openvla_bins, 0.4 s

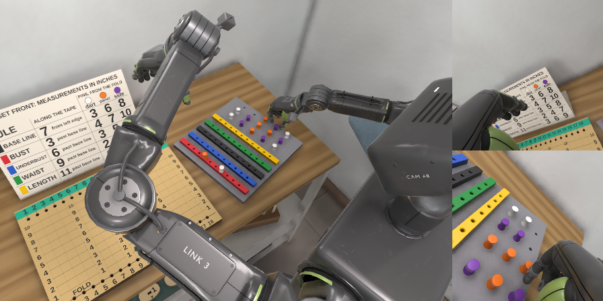R 181 -99 1255, -7 58 81, -73 -58 36, 14, tips 15 27 125, 15 67 125, 6 43 74, -10 40 66, -21 39 60. L -131 -145 788, -7 59 80, 74 57 -35, 96, tips 15 12 123, 21 -106 124, 4 -106 125, -13 -107 122, -28 -104 102. Base. Camera 988, 7 -59 -81

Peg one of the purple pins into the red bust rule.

128 134 136 128 128 128 35 128 128 128 128 128 128 128 128 128 128 128 128 128 128 128 128 128 128 128 128 128 255 128 128 128 128 128 128 128 128 128 128 128 128 128 128 128 128 128 128
